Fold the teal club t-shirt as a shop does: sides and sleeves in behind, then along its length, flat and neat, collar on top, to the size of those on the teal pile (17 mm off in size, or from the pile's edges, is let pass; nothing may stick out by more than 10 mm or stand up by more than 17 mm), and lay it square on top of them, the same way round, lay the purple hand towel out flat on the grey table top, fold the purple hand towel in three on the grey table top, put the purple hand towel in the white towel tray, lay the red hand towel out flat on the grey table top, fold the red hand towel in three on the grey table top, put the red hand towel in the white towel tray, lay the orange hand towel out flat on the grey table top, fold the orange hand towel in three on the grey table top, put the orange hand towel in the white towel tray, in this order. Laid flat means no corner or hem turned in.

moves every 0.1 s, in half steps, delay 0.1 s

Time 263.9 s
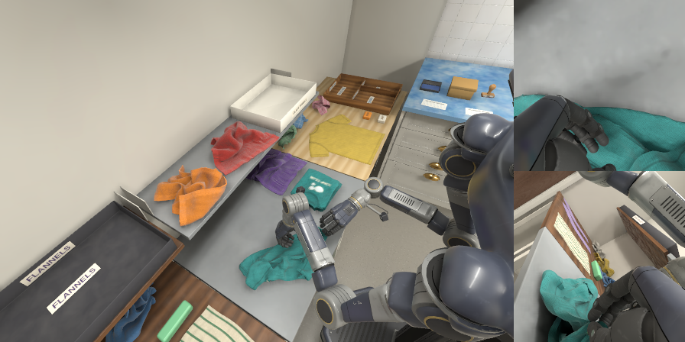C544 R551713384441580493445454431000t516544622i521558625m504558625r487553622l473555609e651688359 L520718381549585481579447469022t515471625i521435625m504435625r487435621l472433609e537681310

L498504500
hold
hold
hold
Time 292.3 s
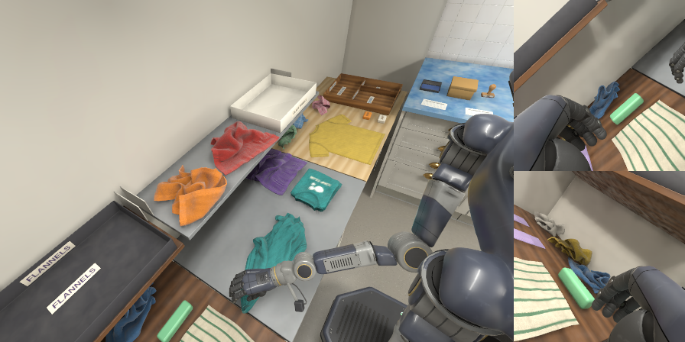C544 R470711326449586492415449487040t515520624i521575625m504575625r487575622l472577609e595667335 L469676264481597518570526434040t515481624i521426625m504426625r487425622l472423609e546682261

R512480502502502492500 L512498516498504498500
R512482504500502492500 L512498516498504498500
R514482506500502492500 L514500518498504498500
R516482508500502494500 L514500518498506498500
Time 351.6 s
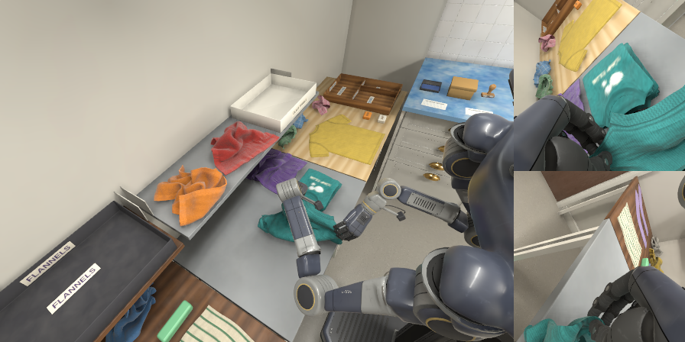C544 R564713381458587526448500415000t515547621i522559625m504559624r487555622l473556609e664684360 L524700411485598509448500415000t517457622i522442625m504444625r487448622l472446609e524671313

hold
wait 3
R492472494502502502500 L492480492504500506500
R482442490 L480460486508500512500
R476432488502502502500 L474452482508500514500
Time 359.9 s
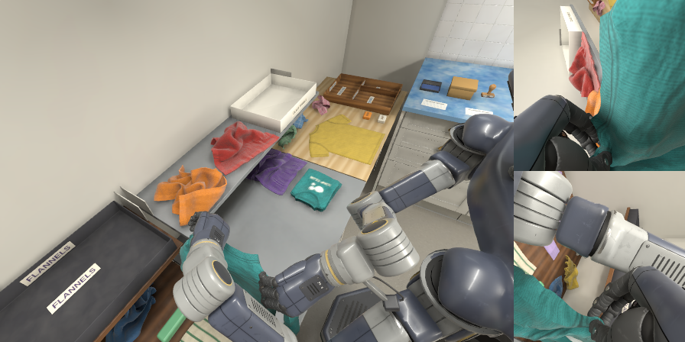C544 R497628303450573547432500427000t515547621i522559625m504559624r487555622l473556609e564638352 L454626331436567537451500413000t517457622i522442625m504444625r487448622l472446609e509650269

R502508504 L500512504
R506516512498498498500 L504518514498500500500
R512524522 L510524522498500498500
R516530530498498498500 L516530530
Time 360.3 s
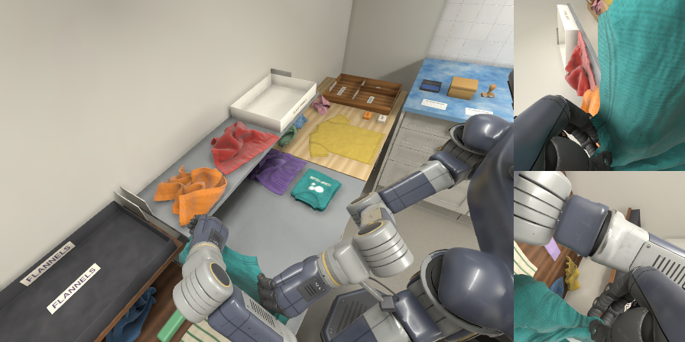C544 R498632306450574546432500426000t515547621i522559625m504559624r487555622l473556609e564642355 L455631334436568536451500413000t517457622i522442625m504444625r487448622l472446609e510653270

R522538538498498498500 L520538536498500498500
R526542542498498496500 L522540540
R526544544498496496500 L524544542498500498500
R526546544 L524544542e516528510
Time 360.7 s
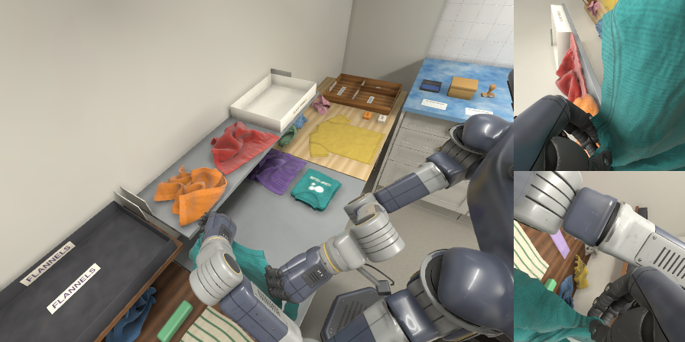C544 R502641314451575543434500425000t515547621i522559625m504559624r487555622l473556609e567653363 L458640342437569535451500413000t517457622i522442625m504444625r487448622l472446609e513660273

R526546544498498498500 L524544542500500498500
R526542542496498498500 L522542540500500498500
R524540542496498498500 L522540540498500498500
R522540540494498498500 L522538540494500498500
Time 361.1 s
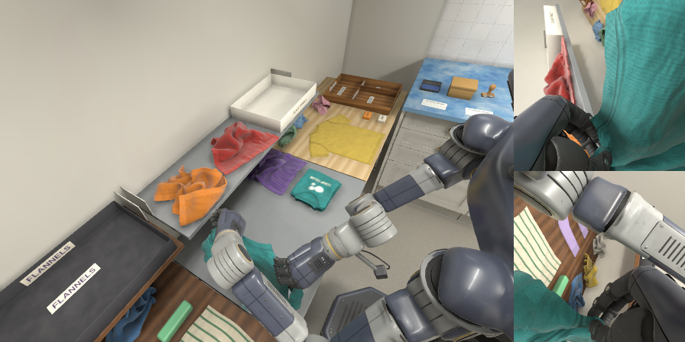C544 R507651323451577540436499424000t515547621i522559625m504559624r487555622l473556609e573664371 L463650351438571534451500413000t517457622i522442625m504444625r487448622l472446609e517665276

R524540540494498498500 L522538538494500498500
R524540542494498498500 L522540540494500498500
R524540540492496498500 L522540540494500498500
R524542542492496500500 L524540542494500498500
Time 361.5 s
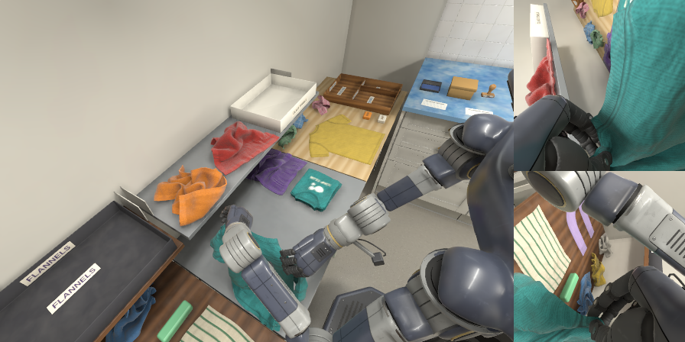C544 R511660332451580535437495422000t515547621i522559625m504559624r487555622l473556609e581674379 L467659360440574531451496413000t517457622i522442625m504444625r487448622l472446609e519669280

R526542542494498500500 L524540542494500498500
R526542542494498498500 L526542542494500498500
R526542542494498498500 L524542542494500498500
R526542544494498498500 L524542542494500498500
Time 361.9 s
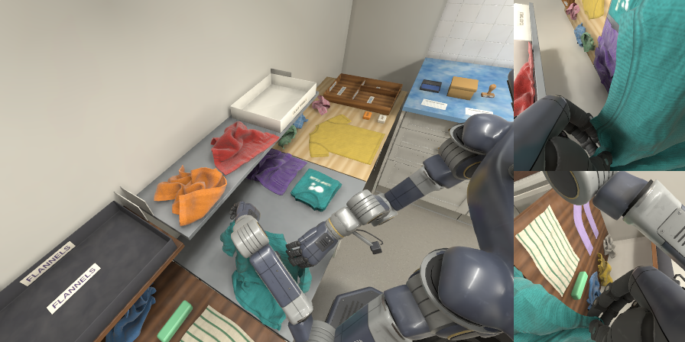C544 R517671342451582529439491421000t515547621i522559625m504559624r487555622l473556609e594683384 L473670370441577527451493413000t517457622i522442625m504444625r487448622l472446609e521672284

R526542544494496500500 L524542544494500498500
R524542544492496500500 L524540544496498498500
R524542542492498498500 L524540542496500498500
R526540542494498498500 L524540542494500498500e500500518
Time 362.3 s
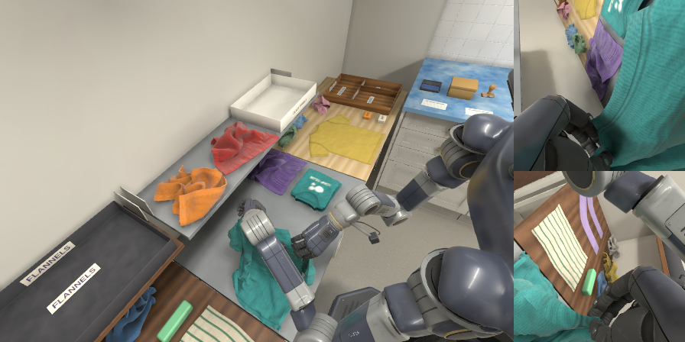C544 R521680351451584524441488420000t515547621i522559625m504559624r487555622l473556609e610690386 L477678378443578524451491413000t517457622i522442625m504444625r487448622l472446609e523674289

R524540542494498500500 L524540542494500498500
R524540542494498500500 L522540540494500498500
R524540540494496498500 L524540540494500498500
R522540540492496498500 L522538540494500498500
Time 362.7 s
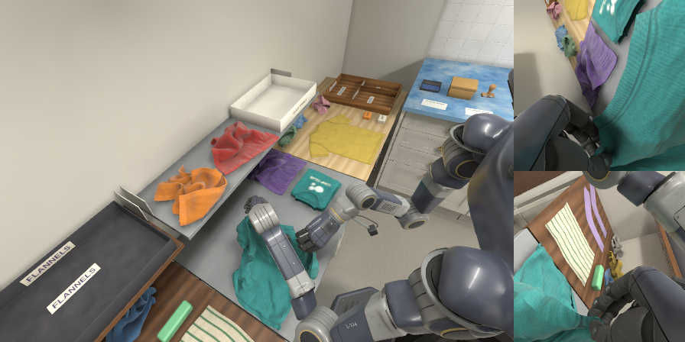C544 R526689360451585519442484420000t515547621i522559625m504559624r487555622l473556609e625693384 L481688387444581520451487414000t517457622i522442625m504444625r487448622l472446609e523674294

R522540540492498500500 L522538538
R522538538494498500500 L520536538498500500500
R522536536494496498500 L522536538496500500500
R522536538494496498500 L520536538
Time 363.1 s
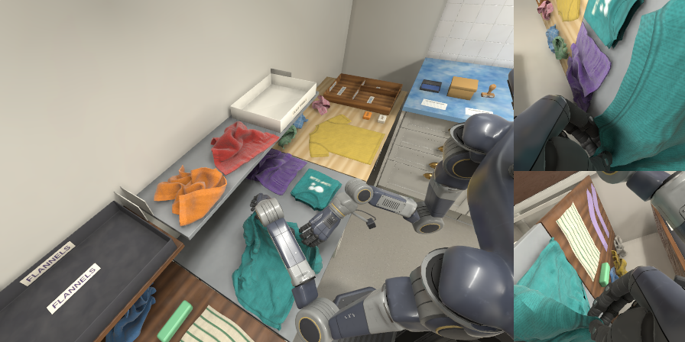C544 R530697368451586512444480419000t515547621i522559625m504559624r487555622l473556609e635693379 L486696396445582517451485414000t517457622i522442625m504444625r487448622l472446609e524674299

R520538538494498500500 L520536536496500502500
R520538538494498500500 L520536536496498500500
R522536538492498498500 L520534536498498500500
R522536536492498498500 L520536536498500500500
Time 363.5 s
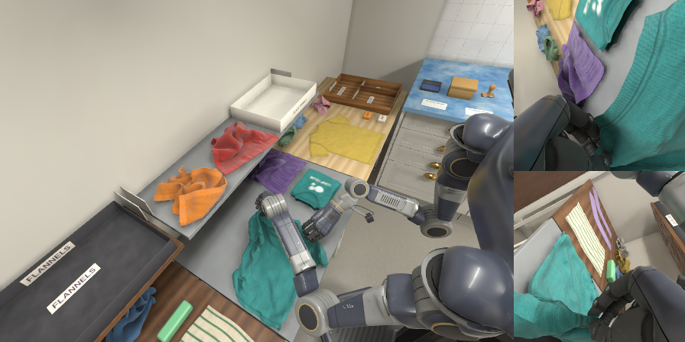C544 R535706377451587507446476420000t515547621i522559625m504559624r487555622l473556609e639693375 L490705404445582514452482414000t517457622i522443625m504444625r487448622l472446609e525674305

R520536536494496500500 L518536536496500500500
R520536536494496500500 L518534536496500500500
R520534536494498498500 L520534534
R520534536494498498500 L520534534498500500500
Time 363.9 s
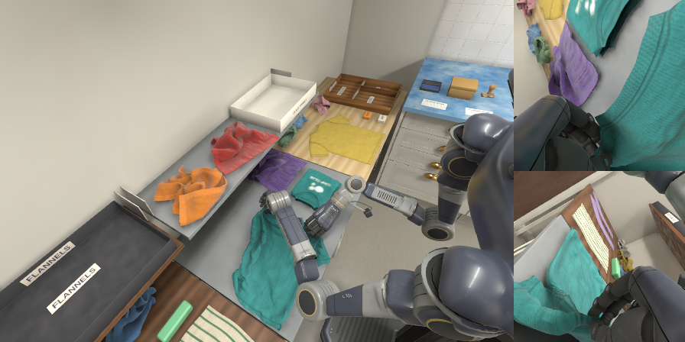C544 R539714385452587501447472420000t515547621i522559625m504559624r487555622l473556609e640693373 L494713412445583512452480415000t517457622i522443625m504444625r487448622l472446609e526673312

R518534534494496500500 L518534534496500500500
R518534534494496500500 L518532534496500500500
R518534536494498498500 L518534534496500500500
R520532536492498498500 L518532534
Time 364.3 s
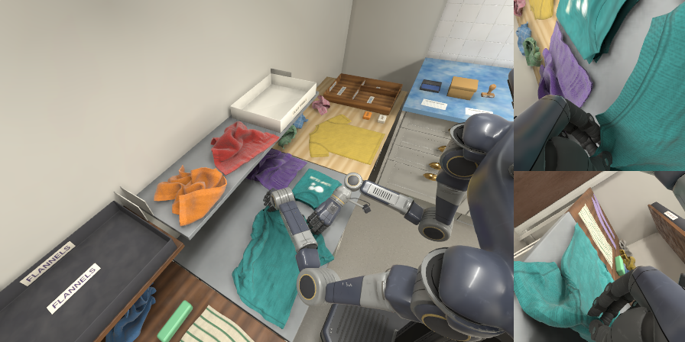C544 R543723394452588495449467420000t515547621i522559625m504559624r487555622l473556609e638693373 L498722421445583508452477415000t517457622i522443625m504444625r487448622l472446609e527670320

R518532534492496498500 L518532534498500500500
R518532532494496498500 L518532532496500500500
R518532534494498500500 L518532532
R516530530494498500500 L516530530498500500500
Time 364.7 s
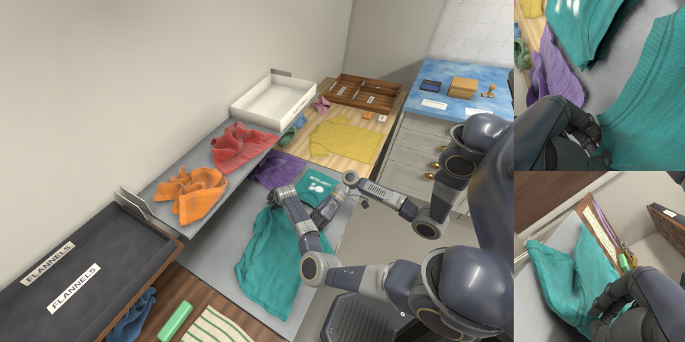C544 R546729400453587489451464421000t515547621i522559625m504559624r487555622l473556609e634693376 L501729428445583506452475416000t517457622i522443625m504444625r487448622l472446609e531667330

R510516518 L510516518
hold
hold
hold
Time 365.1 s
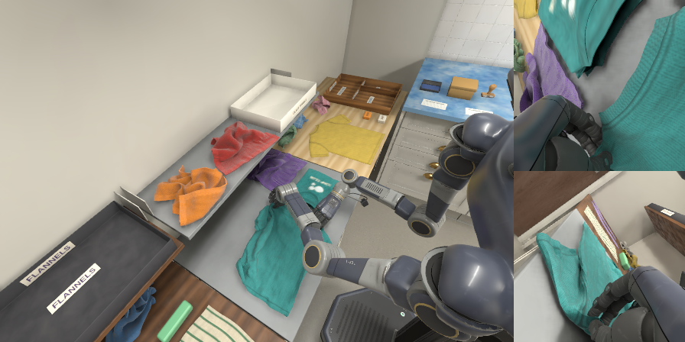C544 R547731403453587488451462421000t515547621i522559625m504559624r487555622l473556609e633693377 L502731430445583506452474416000t517457622i522443625m504444625r487448622l472446609e532665333

R502500496
R502500498
L500500498
L500500496
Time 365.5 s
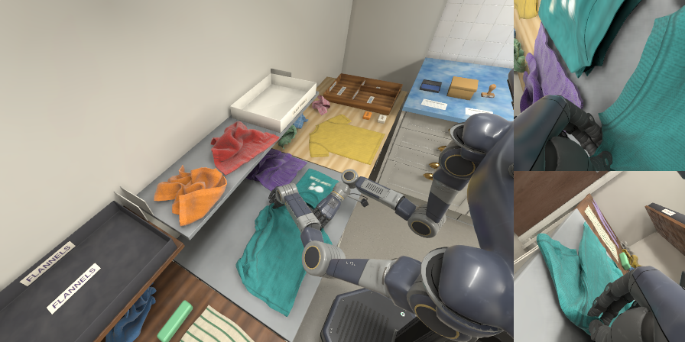C544 R547731403453587488451463421000t515547621i522559625m504559624r487555622l473556609e633693377 L502731430445584506452474416000t517457622i522443625m504444625r487448622l472446609e532665333

hold
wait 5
Lt500489496i499510497
Lt499495499i499506498m500501500r500498500l500497500
Lt498506501i499499499m500496500r500492500l500493500
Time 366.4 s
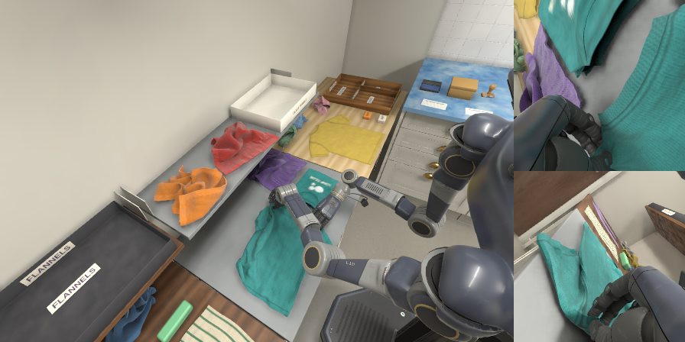C544 R547731403453587488451463421000t515547621i522559625m504559624r487555622l473556609e633693377 L502731430445583506452474416000t517457623i521443626m504444625r487448622l472446609e532665333

Lt498511502i500496500m500494501r500492499l499491500
Lt498512502i500495500m500494501r500492500l500493500
Ll501496500
L502498498t500503500i500499500m500499500
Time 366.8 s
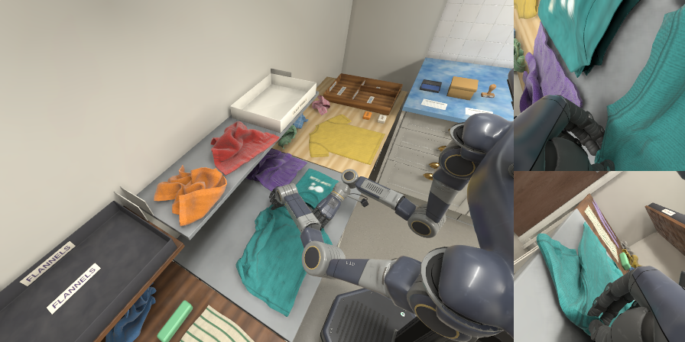C544 R547731403453587488451463421000t515547621i522559625m504558624r487555622l473556609e633693377 L502731430445583506452474416016t515468625i521438625m504438626r487438622l472436609e532665333

Lt501500500
Lt500503500i500497500m500497500r500496500l500496500
L502498498t500503500
Lm500497500
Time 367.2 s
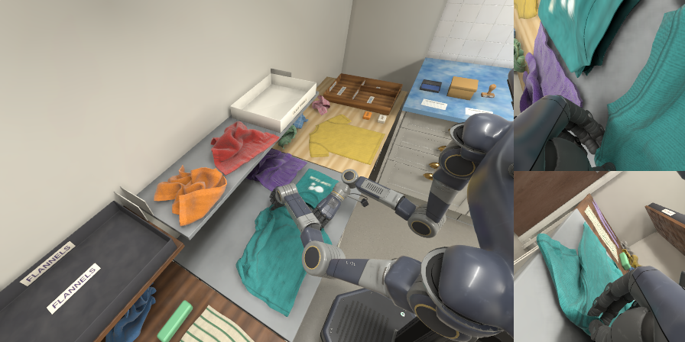C544 R547731403453587488451463421000t515547621i522559625m504558624r487555622l473556609e633693377 L502731430445583506452474416020t515471624i521436625m504435626r487435622l472433609e532665333

hold
L502498498t500504500i500496500m500496500r500496500l500496500
hold
hold
L502498498
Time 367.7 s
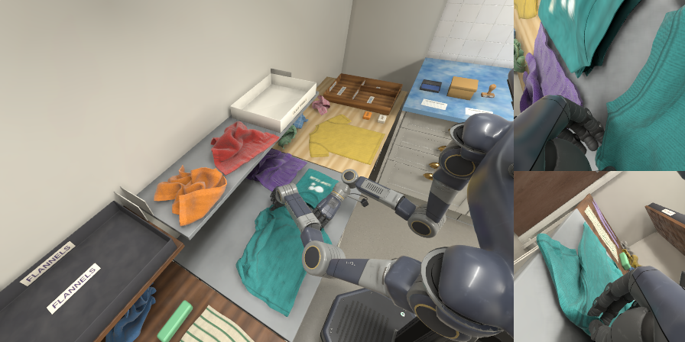C544 R547731403453587488451463421000t515547621i522559625m504558624r487555622l473556609e633693377 L502731430445583506452474416029t515475624i521431625m504431626r487430622l472429609e532665333

L502496500500498498500t500502500i500498500m500498500r500498500l500498500
L502488500504494492500
L504476498510490488500t500504500i500497500m500497500r500497500l500497500
L504466498510490486500
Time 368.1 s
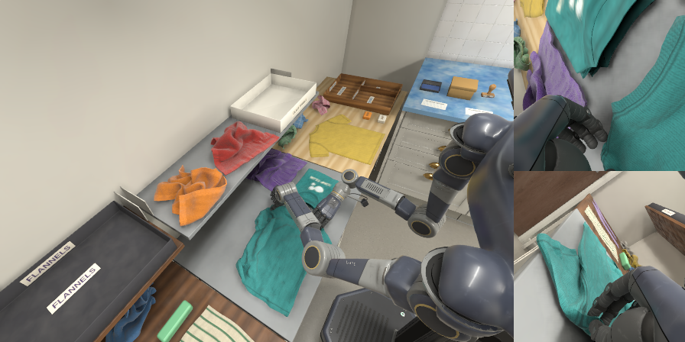C544 R547731403453587488451463421000t515547621i522559625m504558624r487555622l473556609e633693377 L503729431449586506455480413033t515477624i521429625m504429626r487428622l472427609e532666332

L504454498510490486500t500504500i500497500m500497500r500497500l500496500
L508446500510490488500
L508454500508490490500l500498500e486498488
L504474500504494494500e490494494
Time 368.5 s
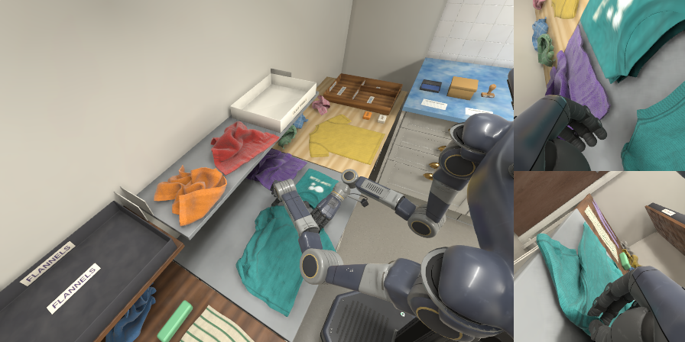C544 R547731403453587488451463421000t515547621i522559625m504558624r487555622l473556609e633694377 L504719431457590509460490409040t514481624i521426625m504426626r487425622l472423609e529667328

hold
hold
L488494472506488498500
L474488446512476494500
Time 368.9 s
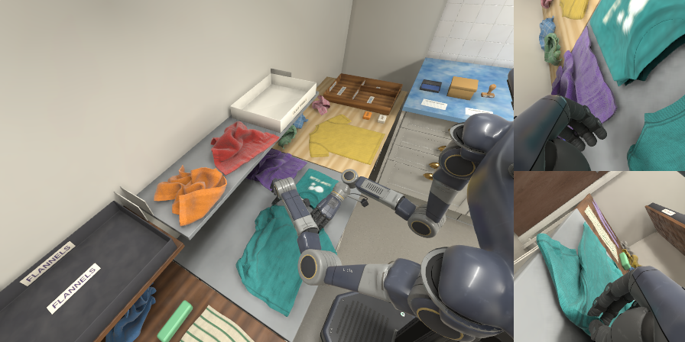C544 R547731403453587488451463421000t515547621i522559625m504558624r487555622l473556609e633693377 L503717430458590509464493407040t514481624i521426625m504426626r487425622l472423609e529668326

L468488434514470492500
L468486434514470494500
L468488436512470494500
L468488438512470494500
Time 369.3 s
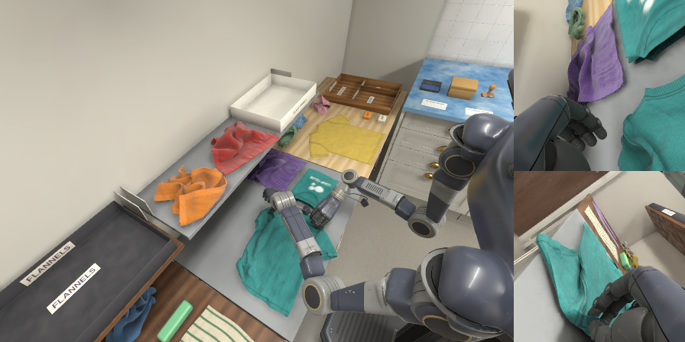C544 R547731403453587488451463421000t515547621i522559625m504558624r487555622l473556609e633693377 L495714414461592510489506401040t514481624i521426625m504426626r487425622l472423609e531677311

L470488438512470494500
L470488438512470494500
L468488438512470494500
L468488438512470494500
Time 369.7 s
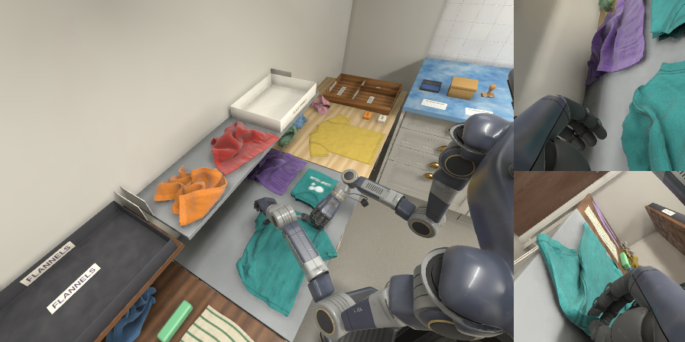C544 R547731403453587488451463421000t515547621i522559625m504558624r487555622l473556609e633693377 L489712402463592510509515402040t514481624i521426625m504426626r487425622l472423609e539684301

L470488438512470494500
L470488438512470494500
L470488438512472494500
L468488438512472494500
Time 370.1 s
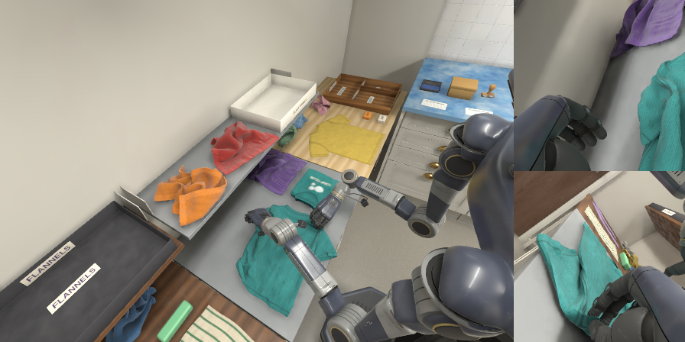C544 R547731403453587488451463421000t515547621i522559625m504558624r487555622l473556609e633693377 L482710388465593511532523408040t514481624i521426625m504426626r487425622l472423609e547689295

L468488438512470494500
L470488438512470494500
L470488438512470494500
L470488438512470494500
